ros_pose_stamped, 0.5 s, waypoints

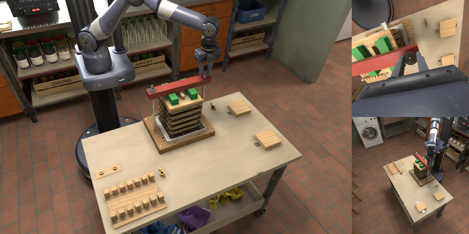R 454 433 342, -3 0 -100, 0 100 0, 33. Base. Camera 1335 -140 1055, -64 31 -70, 42 91 1
pose: {position: {x: 0.4537, y: 0.4333, z: 0.3417}, orientation: {x: -0.002, y: -1.000, z: -0.001, w: 0.016}}
gripper: {position: 0.0326}
base: {forward: 0.0000, left: 0.0000, turn_left: 0.000}

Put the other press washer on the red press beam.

pose: {position: {x: 0.4535, y: 0.4331, z: 0.3301}, orientation: {x: -0.002, y: -1.000, z: -0.001, w: 0.016}}
gripper: {position: 0.0000}
base: {forward: 0.0000, left: 0.0001, turn_left: 0.000}
